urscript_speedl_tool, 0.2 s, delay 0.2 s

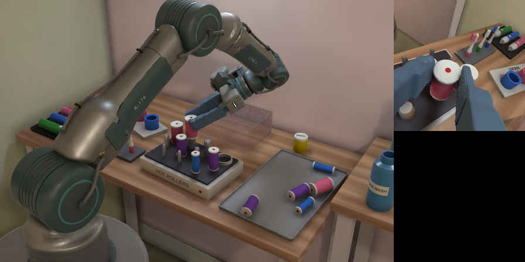R -24 644 1178, -86 51 -8, -11 -3 99, 34. Base. Camera 780, -1 51 86, 100 2 0

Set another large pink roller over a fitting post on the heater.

speedl(in_tool([-0.062, -0.001, 0.033, 0.00, 0.02, -0.01]), a=5)
rq_move(186)
set_base([0.000, 0.000, 0.00])
